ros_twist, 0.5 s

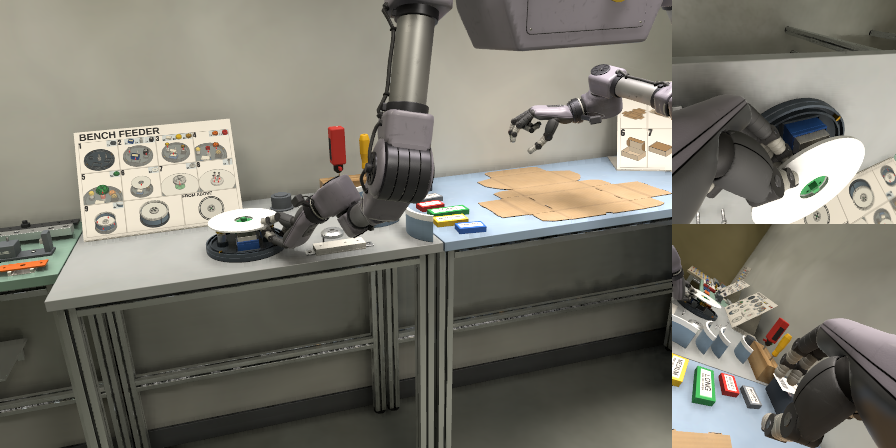R 430 -220 177, 25 51 -83, 37 74 56, 40, tips 15 19 124, 23 74 126, 5 75 125, -11 40 66, -27 38 60. L 353 488 69, 76 65 4, 6 -14 99, 0, tips 15 -39 124, 21 -52 125, 5 -50 124, -12 -43 55, -28 -40 51. Base. Camera -885 591 503, 92 -20 -34, -23 -97 -6

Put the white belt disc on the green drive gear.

right_twist: {linear: {x: 0.000, y: 0.000, z: 0.000}, angular: {x: 0.00, y: 0.00, z: 0.00}}
right_gripper: {position: 0.041}
right_thumb: {thumb_x: 0.000, thumb_y: 0.000, thumb_z: 0.000}
right_index: {index_x: 0.000, index_y: 0.000, index_z: 0.000}
right_middle: {middle_x: 0.000, middle_y: 0.000, middle_z: 0.000}
right_ring: {ring_x: 0.000, ring_y: 0.000, ring_z: 0.000}
right_little: {little_x: 0.000, little_y: 0.000, little_z: 0.000}
left_twist: {linear: {x: 0.000, y: 0.001, z: -0.007}, angular: {x: -0.13, y: 0.16, z: 0.00}}
left_gripper: {position: 0.000}
left_thumb: {thumb_x: 0.000, thumb_y: 0.000, thumb_z: 0.000}
left_index: {index_x: 0.000, index_y: 0.000, index_z: 0.000}
left_middle: {middle_x: 0.000, middle_y: 0.000, middle_z: 0.000}
left_ring: {ring_x: 0.000, ring_y: 0.000, ring_z: 0.000}
left_little: {little_x: 0.000, little_y: 0.000, little_z: 0.000}
cmd_vel: {linear: {x: 0.000, y: 0.000}, angular: {z: 0.000}}
